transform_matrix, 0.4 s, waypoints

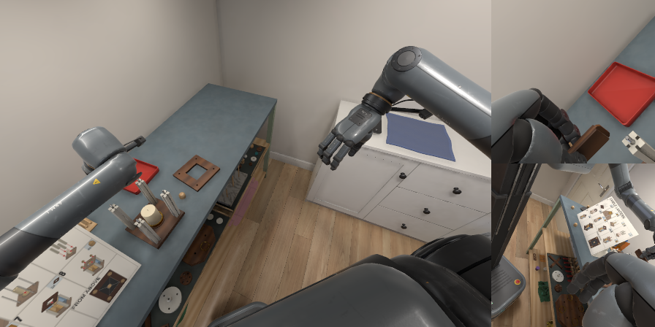R 370 -402 323, -1 0 -100, -17 99 0, 64, tips 17 6 124, 27 87 125, 6 87 125, -16 87 121. L 589 220 227, -8 6 -100, -78 -62 3, 3, tips 17 -38 123, 24 -58 125, 6 -56 124, -13 -54 121. Base. Camera 123 -29 721, 61 -23 -76, -35 -94 0
right matrix: -0.986 -0.169 -0.008 0.370 -0.169 0.986 0.004 -0.402 0.007 0.005 -1.000 0.323; gripper: 0.064; thumb: 0.017 0.006 0.124; index: 0.027 0.087 0.125; middle: 0.006 0.087 0.125; ring: -0.016 0.087 0.121
left matrix: 0.616 -0.783 -0.081 0.589 -0.782 -0.621 0.058 0.220 -0.096 0.028 -0.995 0.227; gripper: 0.003; thumb: 0.017 -0.038 0.123; index: 0.024 -0.058 0.125; middle: 0.006 -0.056 0.124; ring: -0.013 -0.054 0.121
base: 0.000 0.000 0.000

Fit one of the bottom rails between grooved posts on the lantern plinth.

right matrix: -0.986 -0.169 -0.007 0.370 -0.169 0.986 0.004 -0.401 0.007 0.005 -1.000 0.323; index: 0.027 0.086 0.125; middle: 0.006 0.086 0.125; ring: -0.016 0.086 0.121
left matrix: 0.614 -0.785 -0.085 0.586 -0.784 -0.619 0.056 0.210 -0.096 0.032 -0.995 0.214; gripper: 0.000; thumb: 0.020 -0.066 0.109; index: 0.024 -0.041 0.117; middle: 0.006 -0.048 0.120; ring: -0.013 -0.050 0.119
